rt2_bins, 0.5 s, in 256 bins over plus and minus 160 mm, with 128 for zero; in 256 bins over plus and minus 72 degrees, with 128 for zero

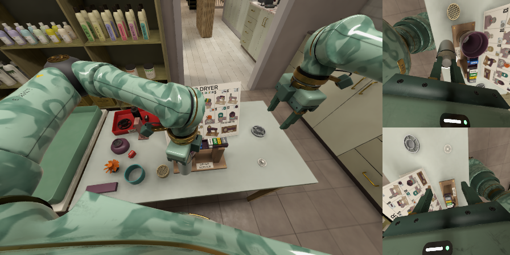R 460 -203 335, -1 1 -100, -95 -32 0, 70. L 289 71 271, 0 0 -100, 100 -8 0, 20. Base. Head 12 52. Camera 121 15 642, 60 13 -79, 21 -98 0

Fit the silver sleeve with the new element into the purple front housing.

0 128 128 128 128 128 128 92 188 142 164 128 129 160 254 128 128 128 128 128
